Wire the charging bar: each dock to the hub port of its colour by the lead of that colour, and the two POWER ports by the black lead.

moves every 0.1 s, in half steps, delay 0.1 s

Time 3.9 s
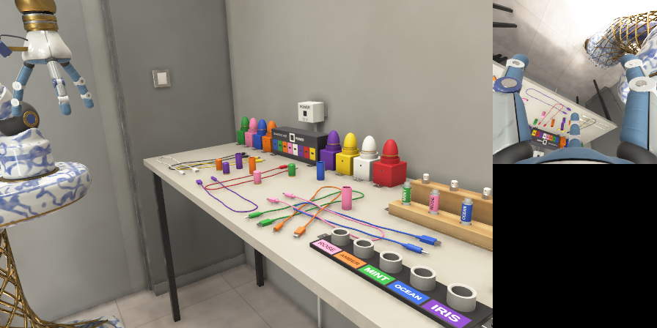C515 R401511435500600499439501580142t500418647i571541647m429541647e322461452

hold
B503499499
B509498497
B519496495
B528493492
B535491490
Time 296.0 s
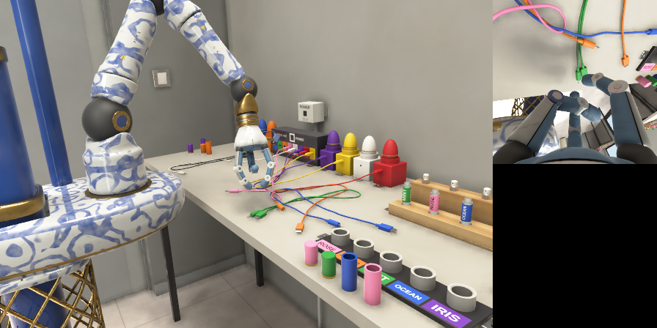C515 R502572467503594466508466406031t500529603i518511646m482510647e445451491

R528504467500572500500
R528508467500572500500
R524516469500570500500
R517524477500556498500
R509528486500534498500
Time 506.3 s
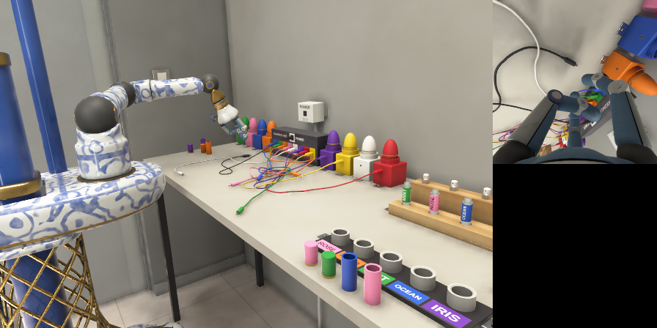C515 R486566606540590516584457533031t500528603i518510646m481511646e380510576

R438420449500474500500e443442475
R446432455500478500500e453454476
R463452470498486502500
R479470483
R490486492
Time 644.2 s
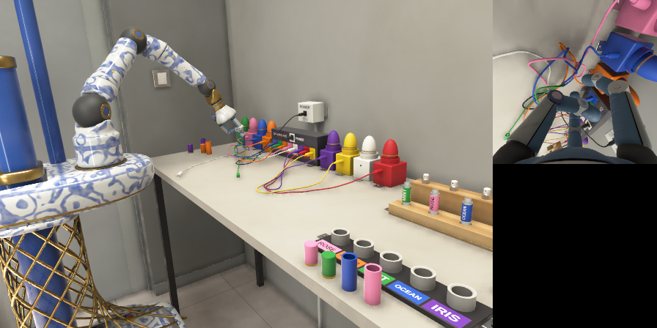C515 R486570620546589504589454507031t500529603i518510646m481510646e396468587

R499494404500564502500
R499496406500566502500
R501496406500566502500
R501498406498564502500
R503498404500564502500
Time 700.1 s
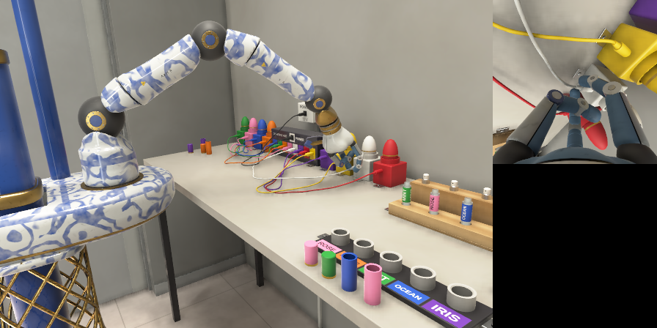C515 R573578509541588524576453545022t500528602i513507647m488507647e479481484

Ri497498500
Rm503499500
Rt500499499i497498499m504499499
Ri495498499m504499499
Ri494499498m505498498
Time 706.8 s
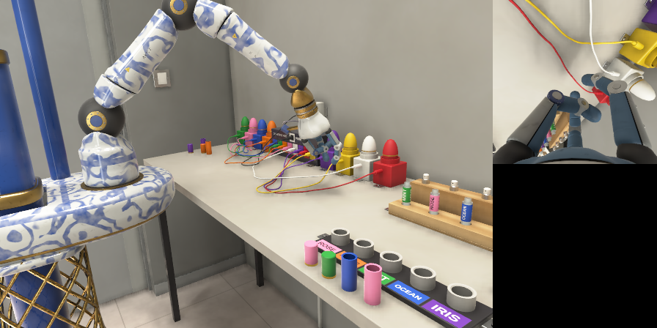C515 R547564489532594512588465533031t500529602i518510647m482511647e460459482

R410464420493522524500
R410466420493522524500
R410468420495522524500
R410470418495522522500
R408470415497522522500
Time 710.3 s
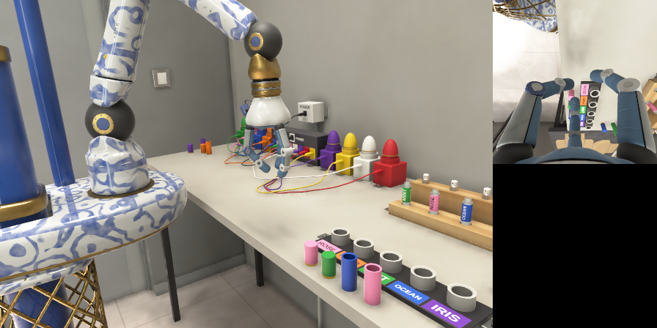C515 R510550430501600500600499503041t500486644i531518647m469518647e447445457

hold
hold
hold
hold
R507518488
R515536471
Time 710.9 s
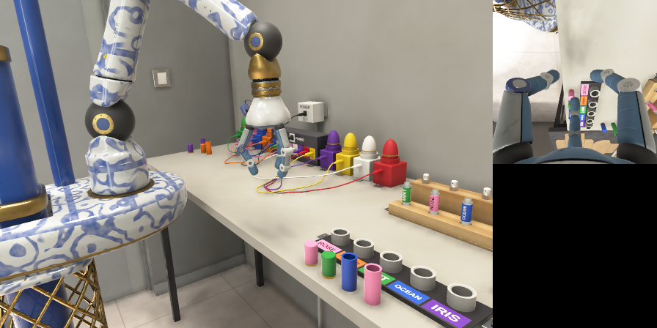C515 R510551430501600500600499503055t500464647i531518647m469518647e448445457

R533534436
R551518404
R559510389
R562506385
R562502387498502500500
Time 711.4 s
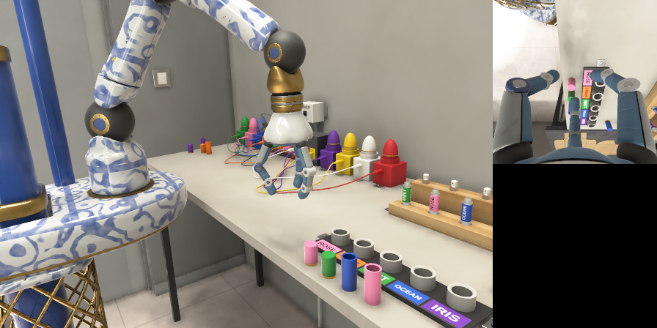C515 R520557412500600501600500503055t500464647i531518647m469518647e462453450

R562502387
R562504387
R561508389
R559520395
R553534406
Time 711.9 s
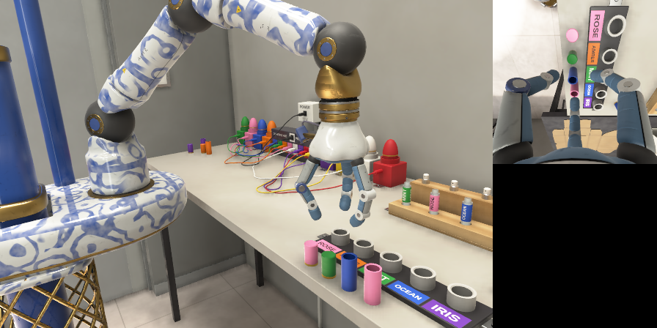C515 R538558379499600501600501501055t500464647i531518647m469518647e481477428

R533542442
R513542477498500498500
R502528496
R500514500
R500504500
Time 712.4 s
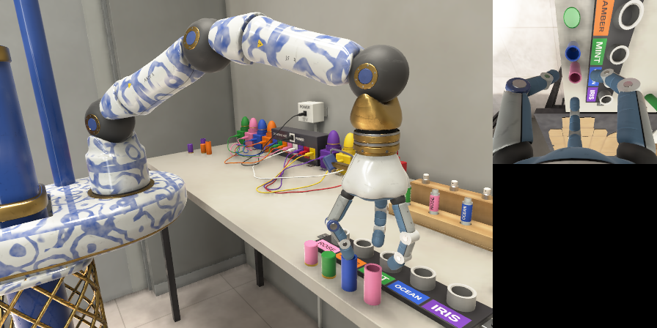C515 R544568369500600500600500501055t500464647i531518647m469518647e484488422

hold
hold
hold
R502510500
R502524500
R502534500
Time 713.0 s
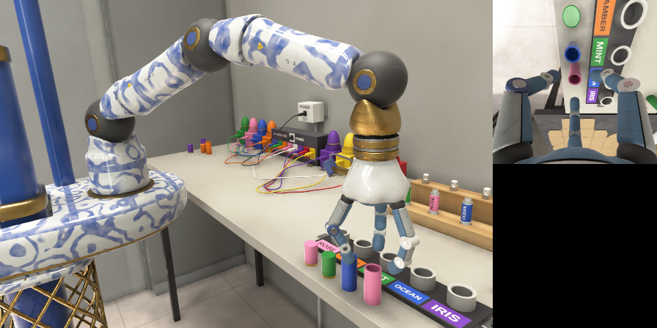C515 R544570369500600500600500501055t500464647i531518647m469518647e485489421

R500534500
R500528500
R500520500
R500510500
hold
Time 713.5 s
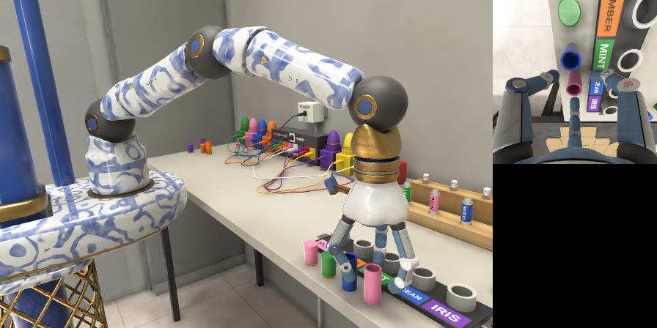C515 R544577369500600500600500501055t500464647i531518647m469518647e486492421

hold
Rt500510500i491495500m508496500
Rt500520500i486492501m514492501
Ri486492500m515492500
Ri489493499m512493499
hold
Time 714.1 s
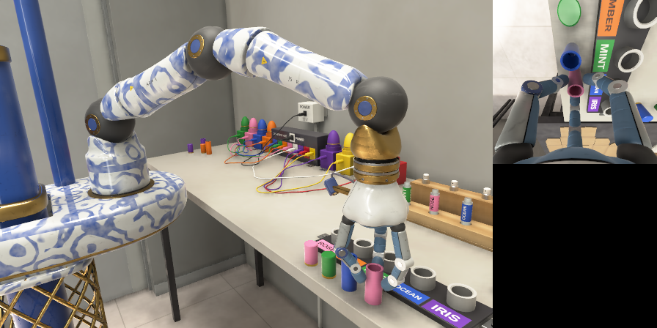C515 R544577369500600500600500501022t500483647i517510647m483510648e486492421

Rt500503499i494497499m506496498
Rt500504498i491496498m509495497
Rt500506498i488494497m511494496
Rt500508496i485493494m514493494
Rt500509496i484493492m516493492
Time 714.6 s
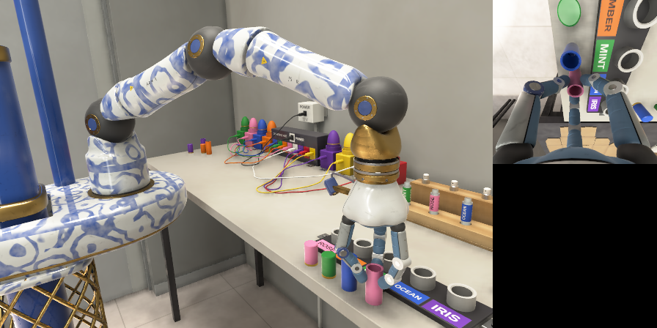C515 R544577369500600500600500501019t500483647i516509649m484508648e486492421

Rt500511495i482492490m518493491
hold
hold
hold
R500478500
R500452500
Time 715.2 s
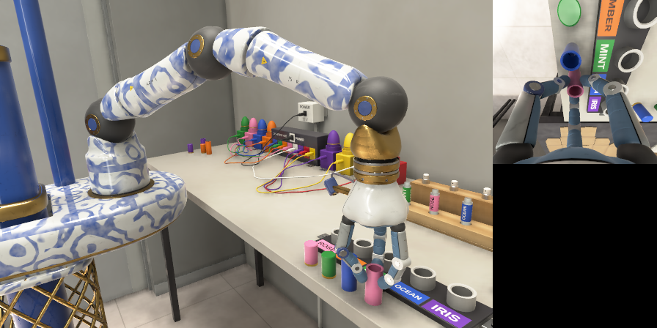C515 R544577369500600500600500501019t500483647i515509648m484508648e486491421

R500422502
R500406506
R505414528
R509438557
R514468583
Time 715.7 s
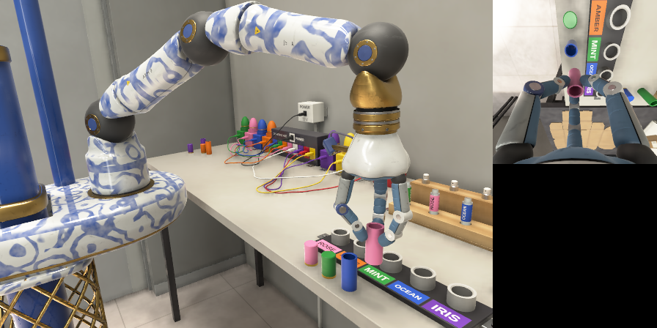C515 R545557372501600500600499501019t500483647i515509648m484508648e483481426

R515488599
R515496607
R517498609
R517498607e499474564
R517500607
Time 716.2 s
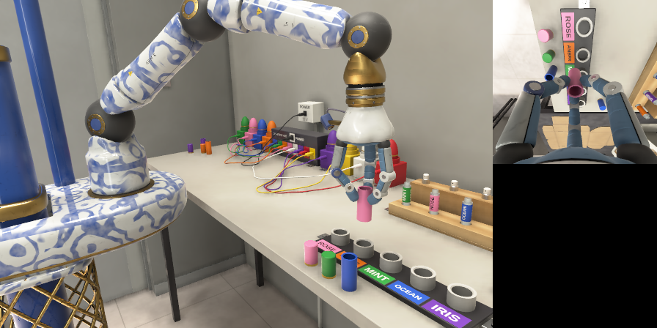C515 R548554396500600500600500501019t500483647i515509648m484508648e482472439

R517500607
R517500607
R517502607
R517502607
R517502607
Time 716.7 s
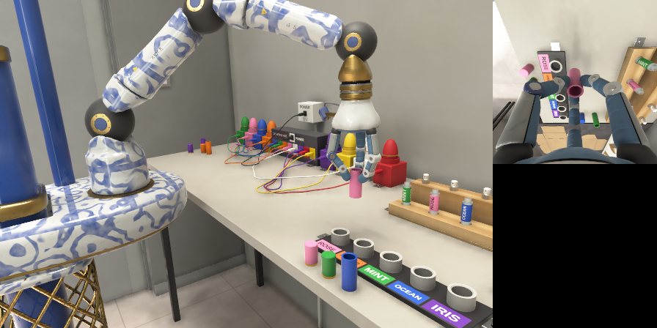C515 R553554428500600499600500501019t500483647i515509648m484508648e481467457

R517504605
R517508605
R515516601
R512542581
R509566553
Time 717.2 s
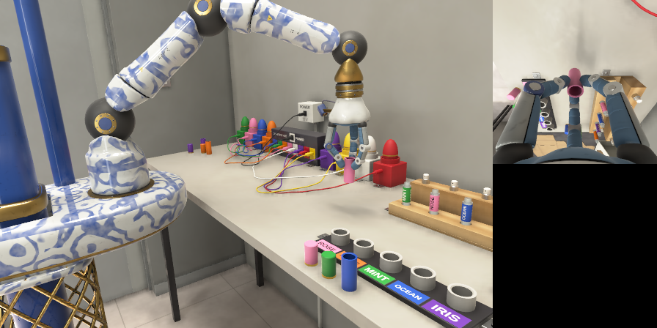C515 R557556453500600499600500501019t500483647i515509648m484508648e481469467

R505566524
R500546506
R498522500
hold
hold
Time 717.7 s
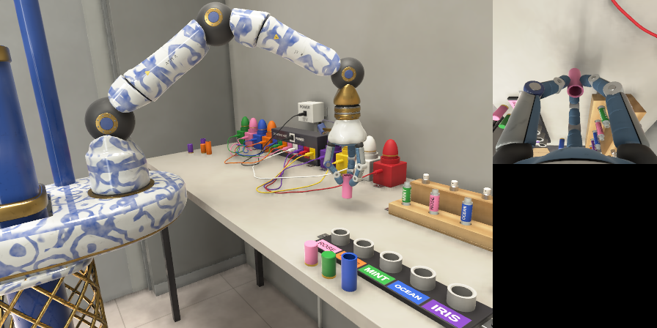C515 R558570460500600500600500501019t500483647i515509648m484508648e485474470

hold
hold
R500508500
R498516500
R498522500
R500524498500502498500
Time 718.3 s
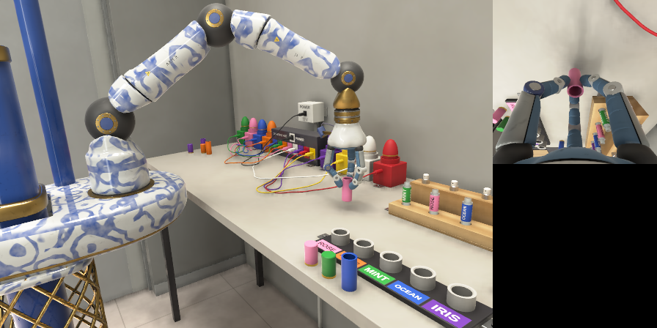C515 R558572460500600500600500501019t500483647i515509648m484508648e485475470

R500522498
R500516500
R500512500
R500508500
hold
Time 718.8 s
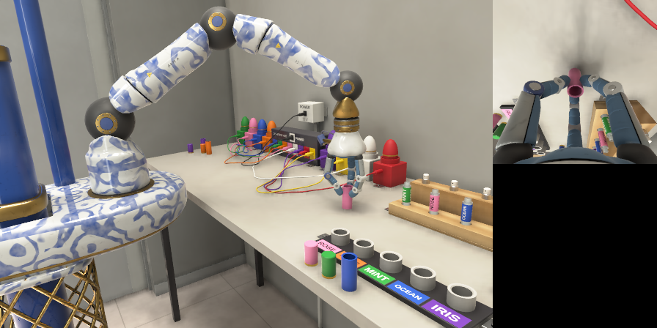C515 R558577460500600500600500500019t500483647i515509648m484508648e486476470

hold
R500500500
hold
hold
R500502500
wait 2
R500502500t500489499i510506500m490506500
Rt500481498i513507499m487507499
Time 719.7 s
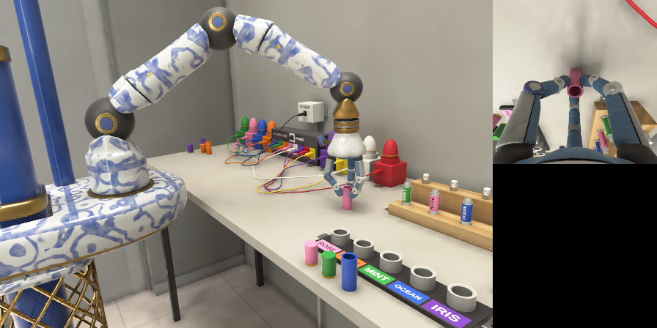C515 R558577460501600500600499500020t500482647i516509648m483508648e487476470

Rt500484496i511507498m489506498
Rt500481499i515508499m486509499
Rt500493501i508505500m493505500
Rt500499503i504502501m496503501
Rm501500500
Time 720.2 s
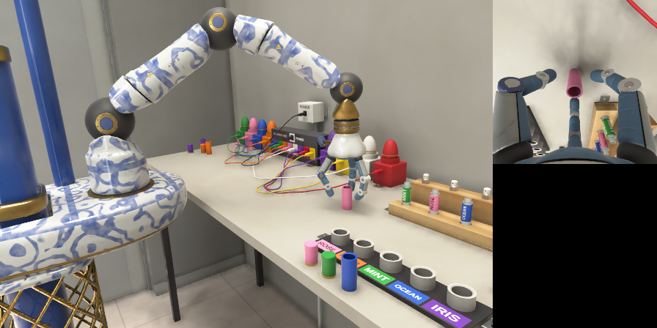C515 R558577460500600500600500500059t500461646i532519647m468518647e487476470

Rt500503501i499499500
Rt500502500
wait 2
R500474500
R498442498
R492408490
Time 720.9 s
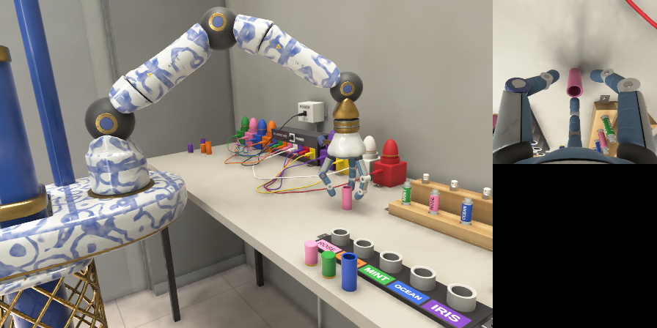C515 R558576460501600500600499500055t500464647i531518647m469518646e486475470

R489388477
R476388453
R466406426
R461432402
R461456386
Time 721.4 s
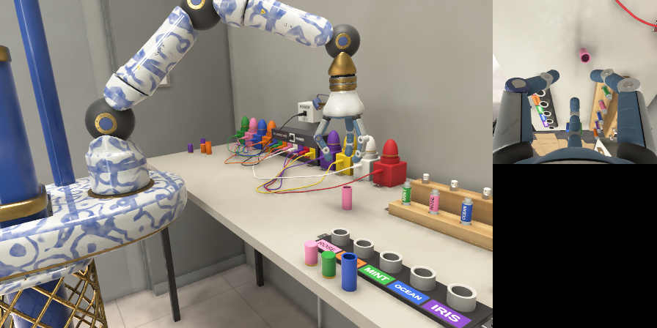C515 R552548448501600500600499501055t500464647i531518647m469518646e475461463

R464476378
R464486374
R464494372500500502500e502504454
R466500372
R470506374
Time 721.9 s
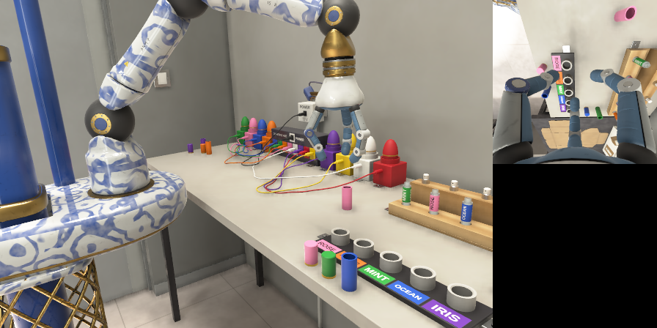C515 R543543415500600500600500501055t500464647i531518647m469518646e473461450

R472514373
R478530379
R483552389
R494578418
R501596446
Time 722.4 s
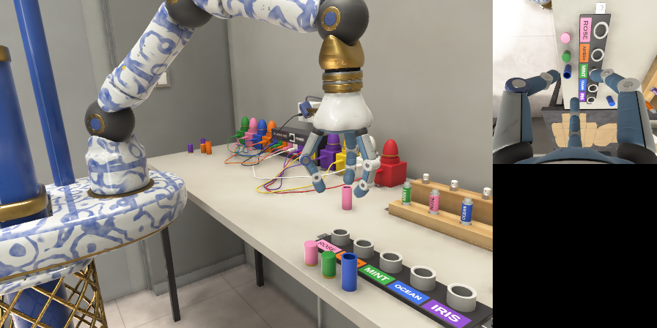C515 R537551384500600501600500501055t500464647i531518647m469518646e478470434

R503584474
R502560492
R502532500
R500516502
R500506500
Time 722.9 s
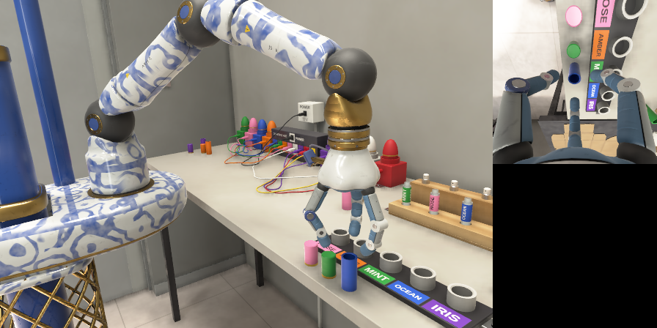C515 R537568379500600501600500501055t500464647i531518647m469518646e481477430

hold
hold
hold
R500498502
hold
R500498502
